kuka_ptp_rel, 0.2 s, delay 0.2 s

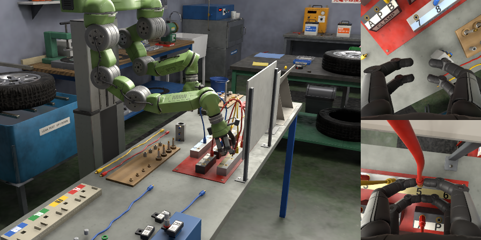R joints -11 2 45 55 26 -92 120, 634 -98 60, 41 6 -91, 14 -99 0, 9, tips 18 -13 131, 18 12 131, -18 6 129, -18 -4 130. L joints -10 -68 92 85 48 -126 111, 357 134 138, 13 -8 -99, -56 -83 0, 27, tips 18 22 131, 18 -22 130, -18 -21 130, -18 22 131. Torso joints 799. Base. Camera 1088 -1479 720, -42 84 -34, 89 45 1

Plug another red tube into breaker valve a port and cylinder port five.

R: PTP_REL {A1 -0.07, A2 -0.11, A3 -0.24, A4 -0.02, A5 -0.21, A6 0.45, A7 -0.10}
R: GRIP(0.0)
L: PTP_REL {A1 0.03, A2 0.06, A3 0.00, A4 -0.07, A5 0.01, A6 0.00, A7 -0.02}
